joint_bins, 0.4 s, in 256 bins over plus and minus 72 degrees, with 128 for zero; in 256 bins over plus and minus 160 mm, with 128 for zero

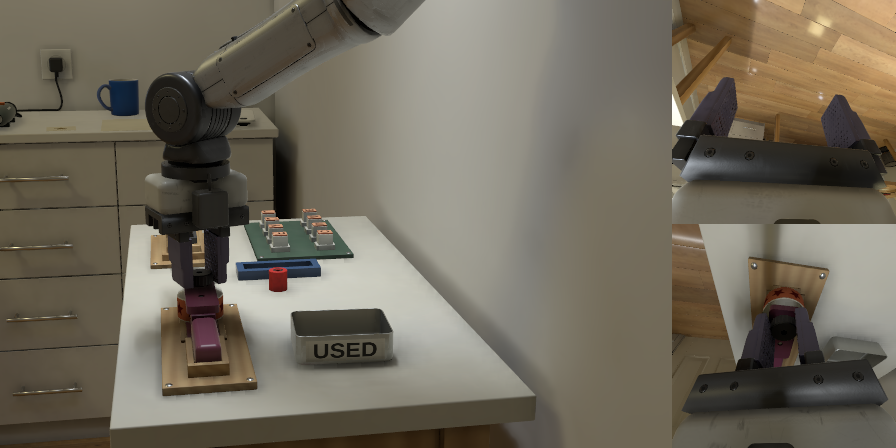R joints 26 67 -66 103 57 -61 -150, 354 -410 61, 0 0 -100, 17 -98 0, 26. L joints 36 -3 -51 92 28 -115 59, 444 -68 212, 0 0 -100, 0 100 0, 94. Torso joints 583. Camera -576 -236 344, 92 -32 -24, -33 -94 1

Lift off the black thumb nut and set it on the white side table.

128 128 128 128 128 128 123 49 128 128 128 128 128 128 128 255 128
